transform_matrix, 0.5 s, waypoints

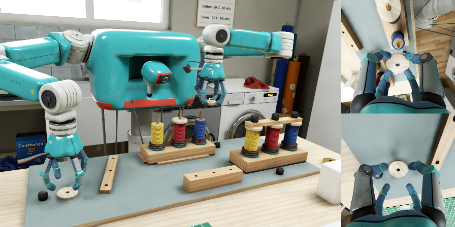R 469 -342 59, -1 0 -100, 87 50 -1, 60, tips 0 -37 123, 37 0 123, 0 37 123, -37 0 123. L 339 132 206, -1 0 -100, -84 -54 1, 43, tips 0 28 123, 28 0 123, 0 -29 123, -28 0 123. Base. Camera 1123 -358 422, -88 39 -28, 39 92 5
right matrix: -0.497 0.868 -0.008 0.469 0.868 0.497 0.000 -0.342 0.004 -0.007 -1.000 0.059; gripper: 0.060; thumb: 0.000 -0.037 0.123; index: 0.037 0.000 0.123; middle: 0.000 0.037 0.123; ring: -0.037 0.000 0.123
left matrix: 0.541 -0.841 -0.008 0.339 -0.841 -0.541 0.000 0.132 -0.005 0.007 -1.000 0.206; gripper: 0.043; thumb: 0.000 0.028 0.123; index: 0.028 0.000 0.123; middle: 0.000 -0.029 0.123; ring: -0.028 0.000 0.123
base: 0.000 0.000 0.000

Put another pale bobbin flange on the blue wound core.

right matrix: -0.497 0.868 -0.009 0.469 0.868 0.497 0.000 -0.341 0.004 -0.007 -1.000 0.059; index: 0.038 0.000 0.123
left matrix: 0.541 -0.841 -0.007 0.337 -0.841 -0.541 0.001 0.127 -0.005 0.005 -1.000 0.208; gripper: 0.029; thumb: 0.000 0.007 0.113; index: -0.002 0.002 0.108; middle: 0.000 -0.001 0.109; ring: 0.002 0.002 0.108
